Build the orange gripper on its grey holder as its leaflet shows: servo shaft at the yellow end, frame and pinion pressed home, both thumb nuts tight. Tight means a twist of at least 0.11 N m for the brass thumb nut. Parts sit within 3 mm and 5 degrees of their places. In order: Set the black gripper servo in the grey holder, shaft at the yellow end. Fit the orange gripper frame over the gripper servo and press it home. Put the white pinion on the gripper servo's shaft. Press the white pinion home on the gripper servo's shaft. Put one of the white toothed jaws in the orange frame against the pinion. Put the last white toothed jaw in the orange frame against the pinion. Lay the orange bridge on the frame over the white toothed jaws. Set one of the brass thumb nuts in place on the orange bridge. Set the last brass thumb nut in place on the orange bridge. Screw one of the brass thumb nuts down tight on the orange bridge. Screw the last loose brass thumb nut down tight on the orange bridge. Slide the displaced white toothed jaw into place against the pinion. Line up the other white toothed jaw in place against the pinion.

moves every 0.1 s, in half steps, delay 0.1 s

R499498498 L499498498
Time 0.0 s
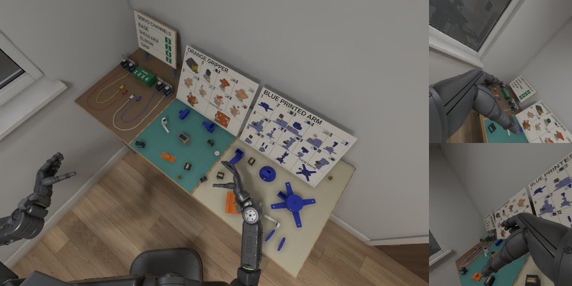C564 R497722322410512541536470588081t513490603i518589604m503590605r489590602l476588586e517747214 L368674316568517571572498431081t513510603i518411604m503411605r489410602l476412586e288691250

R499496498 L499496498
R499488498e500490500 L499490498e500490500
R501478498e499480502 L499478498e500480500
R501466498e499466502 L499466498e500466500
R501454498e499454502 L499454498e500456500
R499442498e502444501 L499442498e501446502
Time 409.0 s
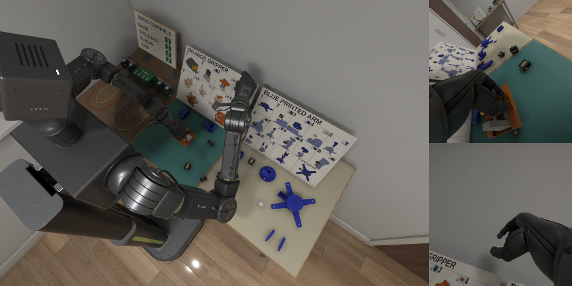C564 R518664395494554584548427550011t513523604i513556605m506536562r491533556l482534549e497699286 L448742375500600500412500548005t512473604i514449606m506463563r491466556l482466551e370665420

hold
Lt498500500i500499500
Lt498503500i501497500
Lt497505500i501495500
Lt499504500
Lt501503500i499497500
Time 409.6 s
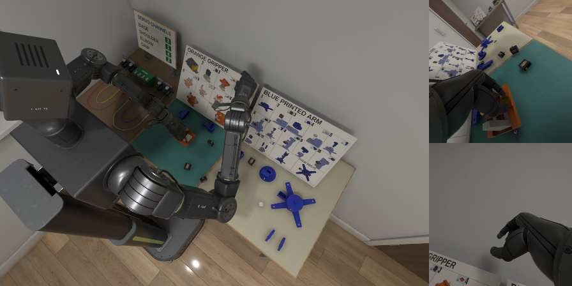C564 R518664395494554584548427550011t513523604i513556605m506536562r491533556l482534549e497699286 L448742375500600500412500548009t510476605i516447606m506463563r491466556l482466551e370665420

Lt503501500i497499500
Lt504501500
Lt503498500i498502500
Lt502494499i500506499
Lt500488498i501512498
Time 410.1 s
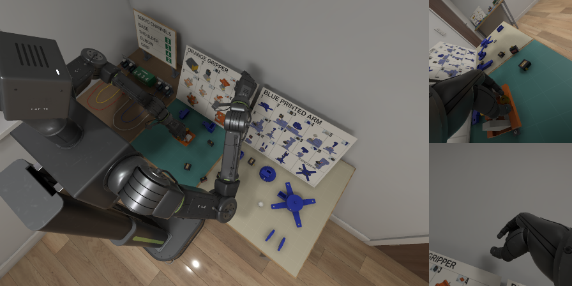C564 R518664395494554584548427550011t513523604i513556605m506536562r491533556l482534549e497699286 L448742375500600500412500548013t514479605i513444606m506463563r491466556l482466551e370665420

Lt500487497i502513497
Lt498490497
hold
L498498499i501510497
hold
Lt498491498
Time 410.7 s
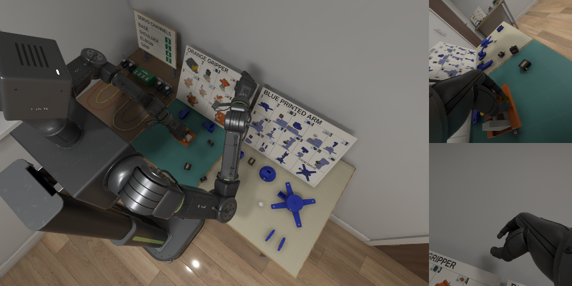C564 R518664395494554584548427550011t513523604i513556605m506536562r491533556l482534549e497699286 L448742375500600500412500548005t513473604i514449606m506463563r491466556l482466551e370665420

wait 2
Lt499490497
Li502511497
Lt501493498i502507498
Lt500500499i501501499
Lt500505500i501495500
Lt499505500i500495500
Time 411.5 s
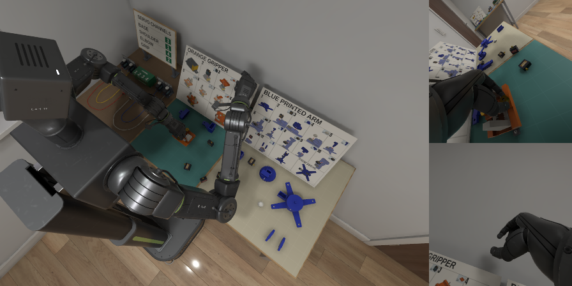C564 R518664395494554584548427550011t513523604i513556605m506536562r491533556l482534549e497699286 L448742375500600500412500548006t513474604i514449606m506463563r491466556l482466551e370665420

hold
Lt500502500
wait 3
Li499500499r500501499l500501499
hold
L499500498500494500500t500499501
L499500498500482500500t500499500m500501500
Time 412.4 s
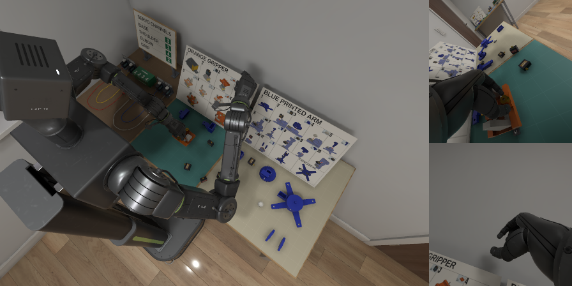C564 R518664395494554584548427550011t513523604i513556605m506536562r491533556l482534549e497699286 L448742375500600500412500548013t512478604i513444605m506463563r491466555l482467550e370665420

L499500498500464500500
L499500498500442500500
L499500498502428501500
L498500499502426501500e464568458
L498498501502434499500
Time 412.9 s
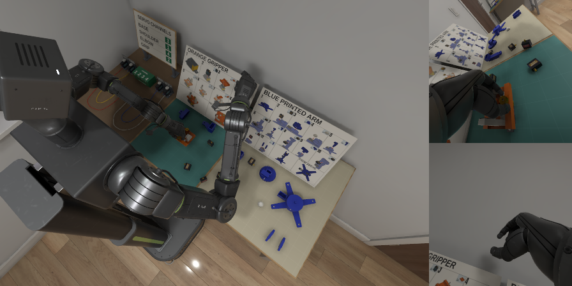C564 R518664395494554584548427550011t513523604i513556605m506536562r491533556l482534549e497699286 L448742375499600500402499519011t512477604i513444605m506464563r491467555l482467550e364674416

L499498502501448498500
L500498500501464498500
hold
hold
hold
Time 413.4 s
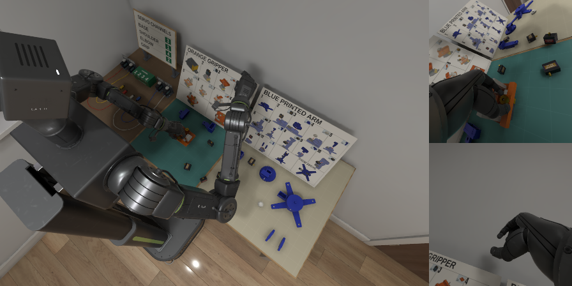C564 R518664395494554584548427550011t513523604i513556605m506536562r491533556l482534549e497699286 L448742375500600500401500490011t512477604i513444605m506464563r491467555l482467550e361682410

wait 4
Lt500497500i500503500
Lt500496500
Li500503500
Lt500497500i500503500
Lt500496500i500503500
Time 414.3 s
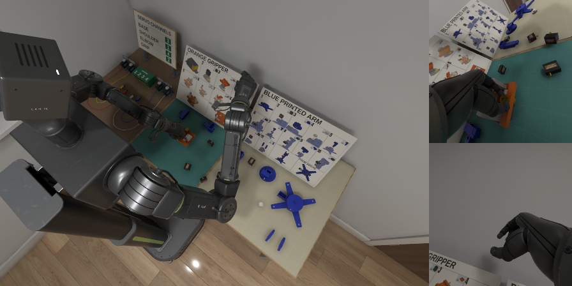C564 R518664395494554584548427550011t513523604i513556605m506536562r491533556l482534549e497699286 L448742375500600500401500489006t512474604i513447605m506464563r491467555l482467550e361682410

Lt500501500i500504500
Lt500497499i500503499m500500499
Lt501492497i501507497m500500498r500499498l501500498
Lt502486496i502511496m500500497r500500497
hold
L498500499500504500500t502484495i503515495m500500497r500500498l501500498
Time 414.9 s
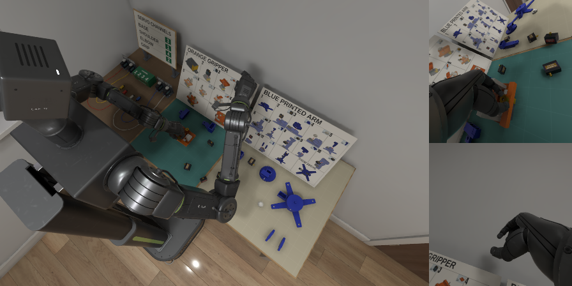C564 R518664395494554584548427550011t513523604i513556605m506536562r491533556l482534549e497699286 L448742375500600500401500489004t513473604i513449605m506464561r492466553l482467548e361682410

L498498499500514500500t503472487i505526487r500500498
L498498499500528500500t505463478i507535477m500500497r500500498l501500498
L498498499500546500500i507535476m500500497r500500498l500500498
L499498502500562500500t506463477i508536476r500500498
L500498506500578500500m500500497r500500498l500500498e546418551
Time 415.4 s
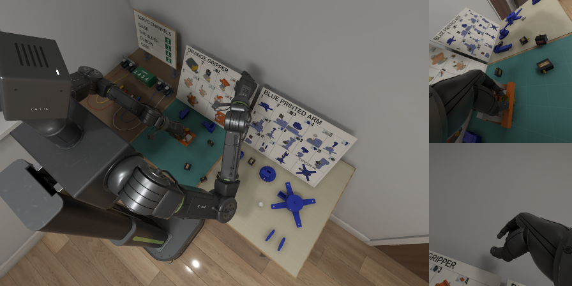C564 R518664395494554584548427550011t513523604i513556605m506536562r491533556l482534549e497699286 L448742375499600500400499506002t513471604i513449605m506464556r492467550l483467546e361680412

L504498509500590500500r500499498l500499498
L503498503498596499500
L502498501500594500500t499465478m500499499e614378538
L502496501501568498500
Lt496466479i509537475m500499499r500499499l500499499
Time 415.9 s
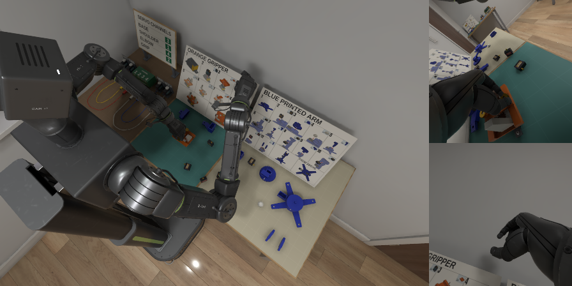C564 R518664396495554584548427550011t513523604i513556605m506536562r491533556l482534549e497699286 L448743375500600500422500563001t520469603i513449605m506463554r492466548l482466544e375661421

hold
L497498497
Lt493466479i508537474r499499499l500499500
hold
hold
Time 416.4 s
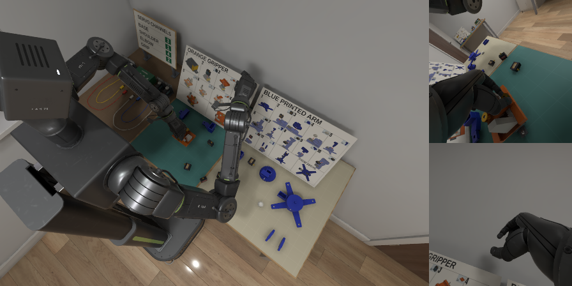C564 R518664395494554584548427550011t513523604i513556605m506536562r491533556l482534549e497699286 L449742376501600500429500570001t521469603i513449605m506462553r491464547l482465543e381655423

hold
L497498495
Lt492466479i508538473
hold
hold
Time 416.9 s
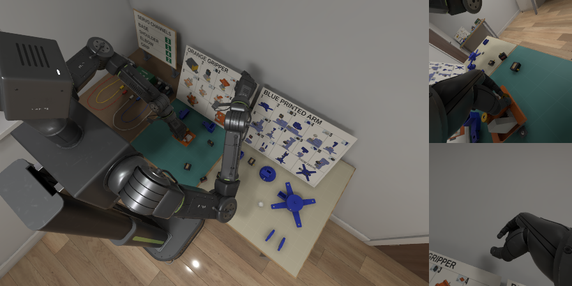C564 R518664395494554584548427550011t513523604i513556605m506536562r491533556l482534549e497699286 L448742376500600500429500570001t520469603i513448605m506462553r491464547l481465543e381655423

Lt493466480
L499498496
hold
hold
L500500500
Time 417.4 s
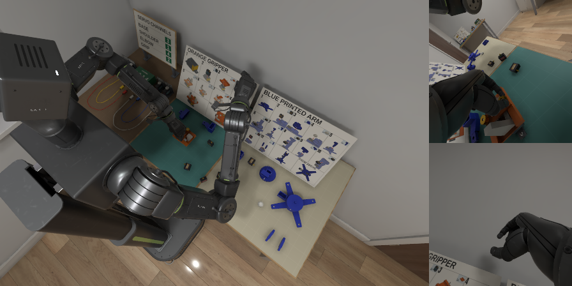C564 R518663395494554584548427549011t513523604i513556605m506536562r491533556l482534549e497699286 L448742375500600500429500570000t512469603i514451604m506462553r491464547l481465543e381655423

Lt507466478i506531478
hold
hold
Lt498489494i503517491m500500501r500500501l500501501
Lt494510504i499498501m500500503r501502503l500500502
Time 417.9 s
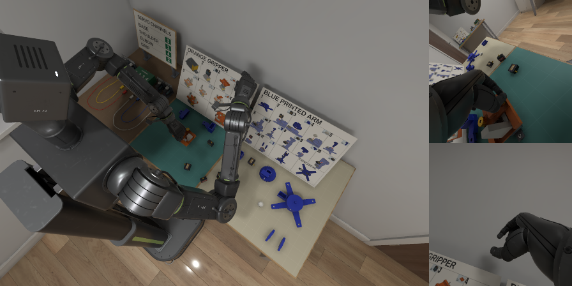C564 R518663395494554584548427549011t513523604i513556605m506536562r491533556l482534549e497699286 L447743374500600500429500571000t518458599i515456602m506462553r491464547l481465543e381655422

Lt494519505i499487503m500501503r500502505l500501503
Lt494521504i498485502m499501506r500501503l501502505
L506498508t494523504i498484502m499500504r500500502
Lt493517502i499493501m500500504r500500502l500500502
Lt498505501i500500501m500500502l500500501
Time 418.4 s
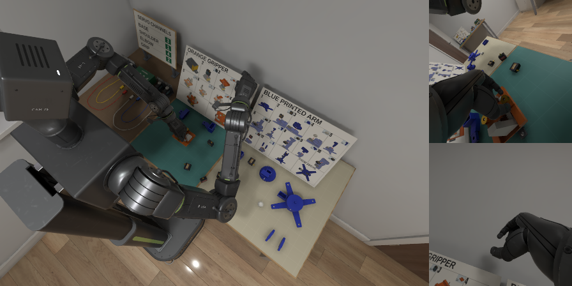C564 R518664396494554584548428550011t513523604i513556605m506536562r491533556l482534549e497699286 L449742375500600500429500571016t513480604i513440605m505463559r492466552l482467548e381655423

Lt500499500i500502500m500500502r500500502l500500501
Lt501496500i500503500m500500502r500500502
Lt501497500l501500501
Li500501500r500500502
hold
